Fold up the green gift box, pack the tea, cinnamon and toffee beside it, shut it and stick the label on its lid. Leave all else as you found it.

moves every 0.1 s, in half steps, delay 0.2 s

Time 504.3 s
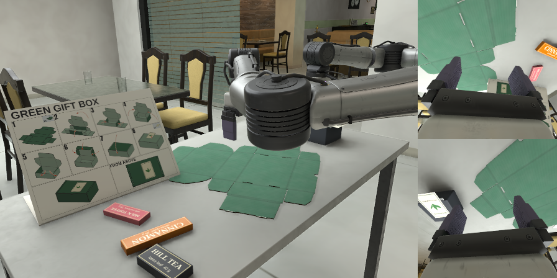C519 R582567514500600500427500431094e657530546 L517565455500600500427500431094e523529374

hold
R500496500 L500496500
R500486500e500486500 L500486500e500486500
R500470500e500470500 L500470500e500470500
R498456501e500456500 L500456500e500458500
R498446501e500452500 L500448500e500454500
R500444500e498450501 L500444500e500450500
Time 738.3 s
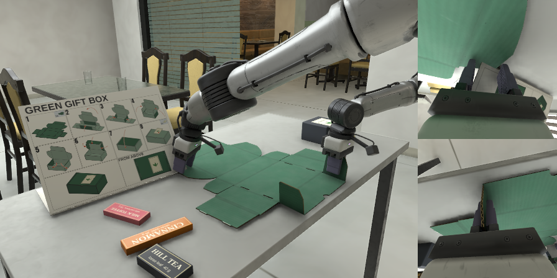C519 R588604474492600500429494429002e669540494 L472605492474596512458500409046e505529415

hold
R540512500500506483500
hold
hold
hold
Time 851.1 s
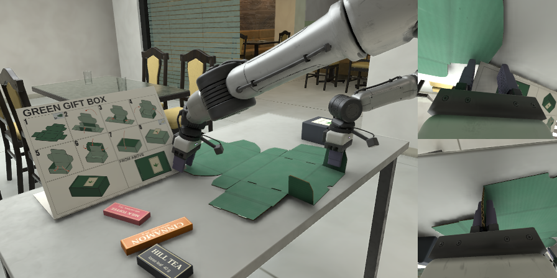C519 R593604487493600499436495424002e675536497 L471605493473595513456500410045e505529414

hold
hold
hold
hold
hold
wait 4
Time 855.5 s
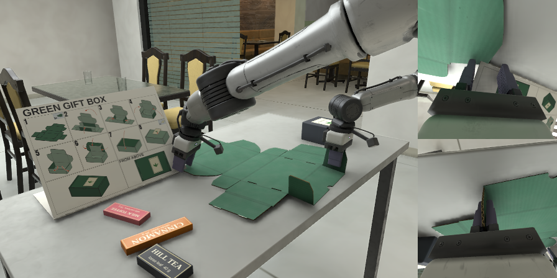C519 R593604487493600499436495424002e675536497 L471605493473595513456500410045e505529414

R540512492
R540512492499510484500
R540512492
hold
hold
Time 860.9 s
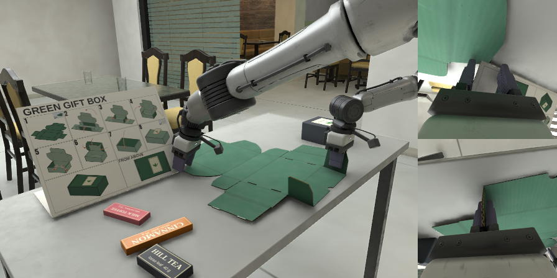C519 R593604485493600499435495425002e675536496 L471604493473595512457499410045e505529415

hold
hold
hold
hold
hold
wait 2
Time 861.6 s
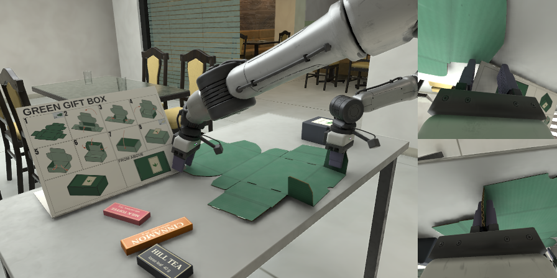C519 R593604485493600500435495424002e675536496 L471604493473595512457499410045e505529415

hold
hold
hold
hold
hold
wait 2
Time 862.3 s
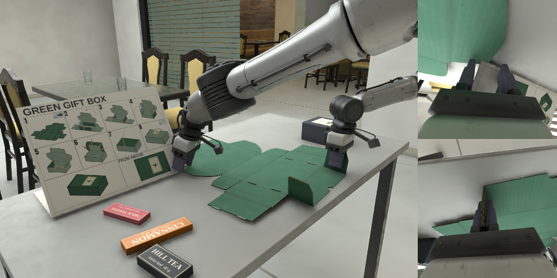C519 R593604485493600499435495425002e675536496 L471604493472595512457499410045e505529415

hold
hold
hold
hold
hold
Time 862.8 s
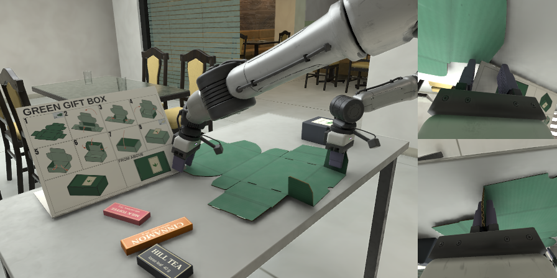C519 R593604485493600499435495424002e675536496 L471604493473595512457499410045e505529415

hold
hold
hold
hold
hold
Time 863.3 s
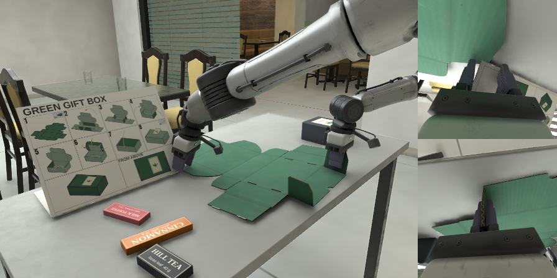C519 R593604485493600500435495424002e675536496 L471604493473595512457499410045e505529415

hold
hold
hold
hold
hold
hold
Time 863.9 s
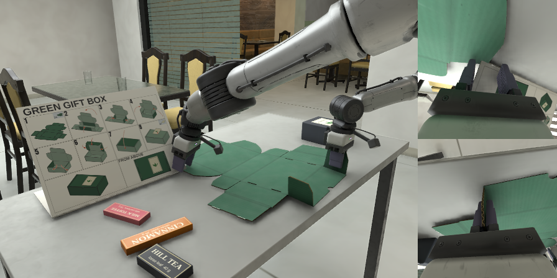C519 R593604485493600500435495425002e675536496 L471604493472595512457499410045e505529415

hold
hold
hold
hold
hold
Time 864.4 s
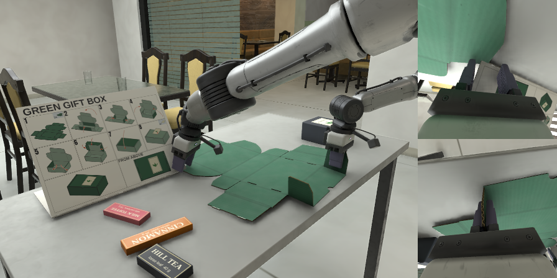C519 R593604485493600500435495424002e675536496 L471604493472595512457499410045e505529414

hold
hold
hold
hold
R539512501
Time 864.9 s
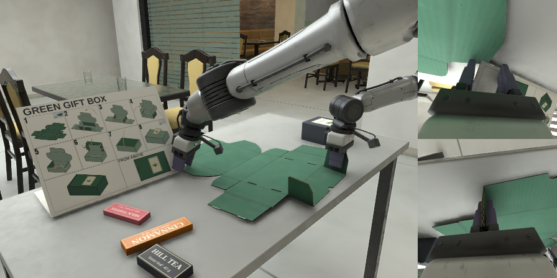C519 R593604485493600500435495424002e674536497 L471604493472595512457499410045e505529415

hold
hold
hold
hold
hold
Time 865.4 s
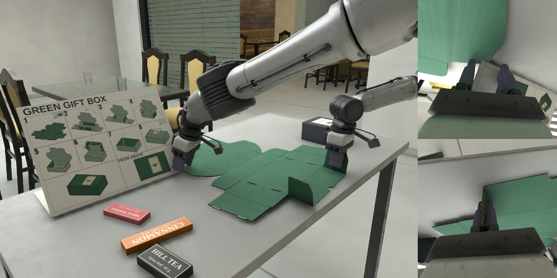C519 R593604485493600500435495424002e675536496 L471604493472595513457499410045e505529414

hold
hold
hold
hold
hold
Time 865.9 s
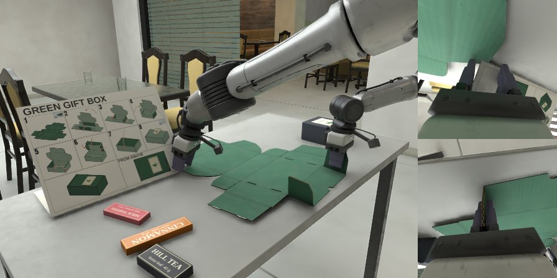C519 R593604485493600500435495424002e675536497 L471604493473595512457499410045e505529415

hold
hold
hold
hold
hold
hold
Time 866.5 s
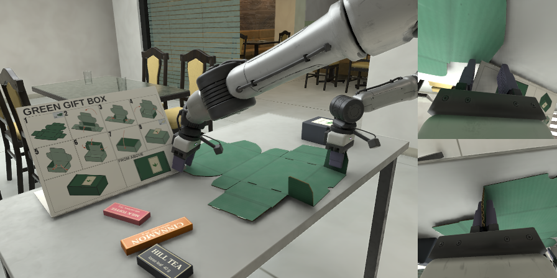C519 R593604485493600499435495425002e675536496 L471604493473595512457499410045e505529414

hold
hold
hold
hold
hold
